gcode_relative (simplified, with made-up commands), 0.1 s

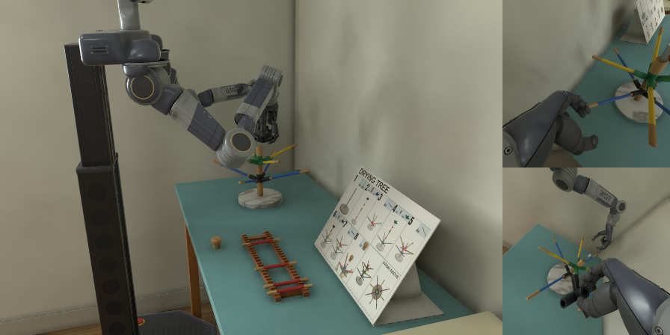R 449 34 329, -2 1 -100, 11 99 1, 16, tips 15 29 124, 24 59 126, 6 61 125, -10 43 56, -22 42 51. L 523 396 203, -31 -19 -93, -86 48 19, 43, tips 15 -18 125, 24 -76 125, 6 -76 125, -10 -40 66, -21 -39 60. Base. Camera 158 -1484 718, 15 94 -32, 99 -17 -3

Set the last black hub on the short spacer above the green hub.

T1 G91 G1 X2.3 Y22.7 Z4.5 A0.2 B0.1 C2.2 S1.5
T2 G91 G1 X0.0 Y0.3 Z-0.1 A0.0 B0.0 C0.0 S42.8
